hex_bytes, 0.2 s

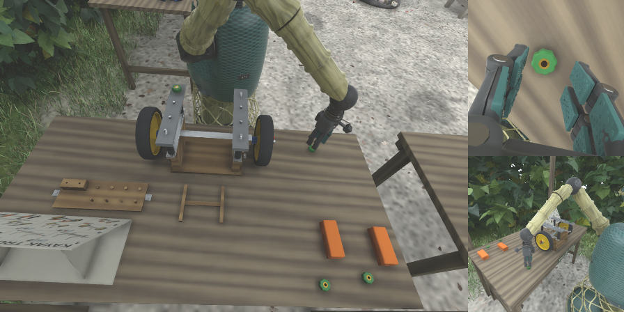R 405 698 588, 0 100 0, -78 0 -63, 47. Base. Camera 768, 6 82 57, 100 -8 0

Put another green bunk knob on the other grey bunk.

8007F78638008007F2950800800800
